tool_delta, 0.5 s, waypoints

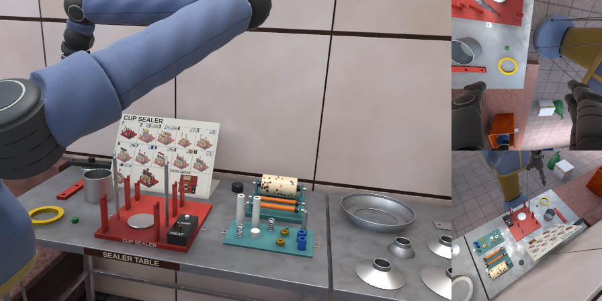R -481 315 1089, -32 94 -9, -16 -15 -98, 152, tips 0 -92 177, 15 90 178, -15 90 178. Base. Camera 659, 1 32 95, 100 -4 0

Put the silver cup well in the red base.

R503505504504513493500t500500500i500500500m500500500
